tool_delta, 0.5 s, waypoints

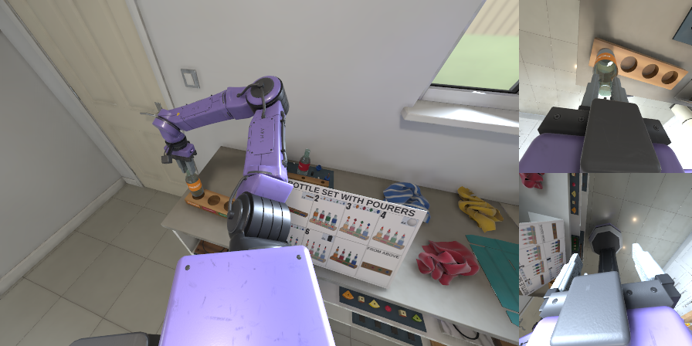R 438 269 -116, 0 100 0, 9 0 -100, 94. L -289 497 502, 0 100 0, 97 0 -25, 25. Base. Head 85 46. Camera 702, 0 72 70, 100 0 0

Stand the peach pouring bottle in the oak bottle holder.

R500501500 L499501531500500500475 B500500500 E499500
